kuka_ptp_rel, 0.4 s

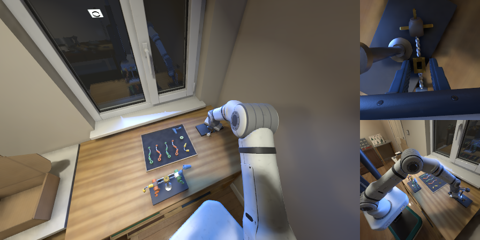R joints -51 53 85 -19 28 -128, 513 504 832, 28 11 -95, 26 -96 -3, 30. Torso joints 516. Base. Head 52 47. Camera -27 212 1547, 42 53 -73, 78 -62 0

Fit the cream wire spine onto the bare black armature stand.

PTP_REL {A1 0.01, A2 0.11, A3 -0.14, A4 0.06, A5 0.07, A6 -0.07}
GRIP(0.0)
